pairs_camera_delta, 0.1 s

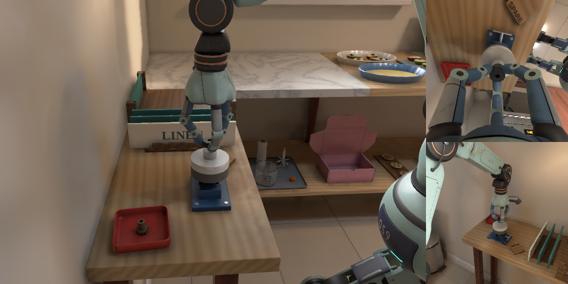R -7 -3 699, -2 88 47, 97 13 -20, 23, tips 0 -18 146, 16 10 146, -18 10 146. Base. Camera 456, 1 -88 -47

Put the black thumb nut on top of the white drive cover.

position x=+0 y=+2 z=+1 grip=-15 thumb thumb_x=+0 thumb_y=+15 thumb_z=-7 index index_x=-20 index_y=-12 index_z=-13 middle middle_x=+17 middle_y=-8 middle_z=-8 | base forward=+0 left=+0 turn_left=+0.0
